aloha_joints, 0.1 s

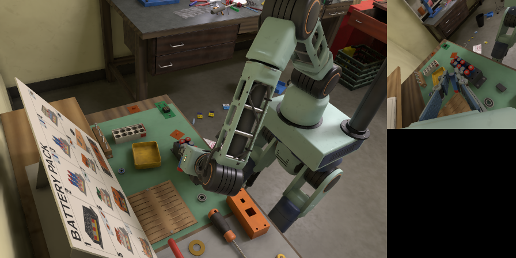R joints -11 43 13 105 -48 83 0, 418 -45 137, -23 -79 -57, -83 46 -30, 17. Torso joints 372. Base. Camera 790 469 795, -44 -60 -67, -85 51 11
[-0.186, 0.744, 0.233, 1.831, -0.833, 1.453, 0.001, 0.12, 0.372, 0.000, 0.000, 0.000]

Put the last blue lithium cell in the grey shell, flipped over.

[-0.283, 0.777, 0.221, 1.933, -0.933, 1.569, -0.052, 0.07, 0.372, 0.000, 0.000, 0.000]
